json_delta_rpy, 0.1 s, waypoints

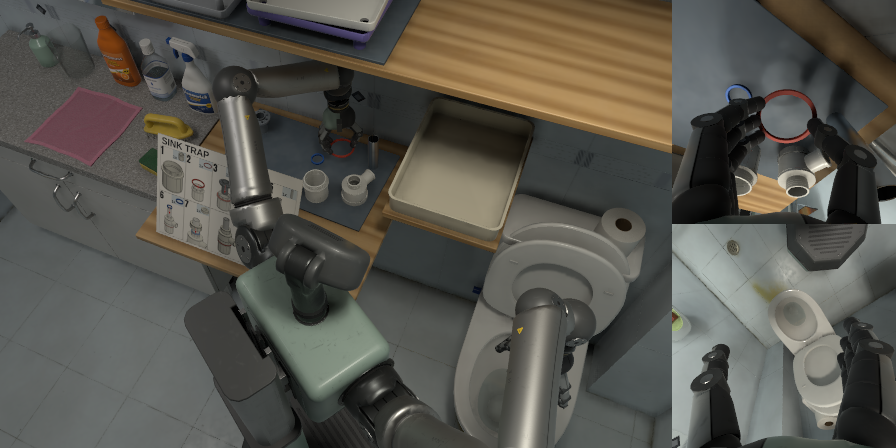R 370 -312 228, 0 0 -100, 0 100 0, 126, tips 0 -75 145, 23 74 147, 0 74 147, -23 74 147. L 464 519 79, -2 -4 -100, 84 -54 0, 54, tips 0 37 145, 23 -30 147, 0 -35 146, -23 -30 146. Base. Camera -128 -430 1339, 28 48 -83, 83 -56 -4

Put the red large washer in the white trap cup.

{"right": {"position": {"x": -0.3, "y": 0.1, "z": 0.1}, "rotation": {"roll": 0.0, "pitch": -0.1, "yaw": 0.0}}, "left": {"position": {"x": -69.9, "y": -10.2, "z": 25.6}, "rotation": {"roll": -2.7, "pitch": 1.9, "yaw": 0.0}, "grip": 0.31, "thumb": {"thumb_x": 0.0, "thumb_y": -10.8, "thumb_z": -1.6}, "index": {"index_x": 0.0, "index_y": 3.6, "index_z": -0.9}, "middle": {"middle_x": 0.0, "middle_y": 4.9, "middle_z": -0.6}, "ring": {"ring_x": 0.0, "ring_y": 4.7, "ring_z": -1.1}}, "base": {"forward": -0.5, "left": 0.7, "turn_left": 0.0}}
